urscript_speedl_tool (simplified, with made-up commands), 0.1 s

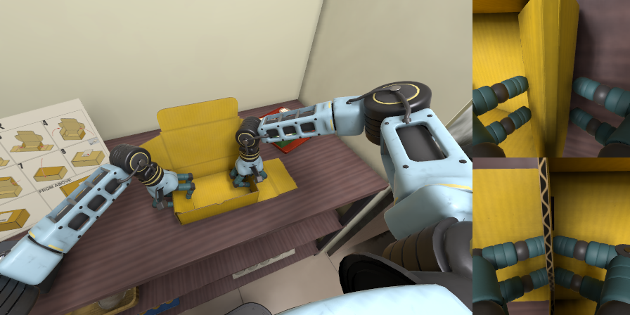R 41 568 398, 2 100 -6, -95 0 -31, 0, tips 19 -7 108, 19 7 108, -19 7 108, -19 -6 108. L -172 549 330, 33 94 11, -89 35 -29, 39, tips 18 27 111, 19 -28 112, -19 -28 113, -19 27 111. Base. Camera 575, 0 74 67, 100 0 0

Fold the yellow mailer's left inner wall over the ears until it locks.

right: speedl(in_tool([0.000, 0.000, 0.000, 0.00, 0.00, 0.00]), a=5)
right: rq_move(255)
right: set_thumb([0.000, 0.000, 0.000])
right: set_index([0.000, 0.000, 0.000])
right: set_middle([0.000, 0.000, 0.000])
right: set_ring([0.000, 0.000, 0.000])
left: speedl(in_tool([0.003, 0.015, 0.006, -0.25, -0.02, 0.01]), a=5)
left: rq_move(171)
left: set_thumb([-0.001, -0.016, 0.000])
left: set_index([0.000, 0.000, 0.000])
left: set_middle([0.000, 0.000, 0.000])
left: set_ring([0.000, -0.009, 0.001])
set_base([0.000, 0.000, 0.00])
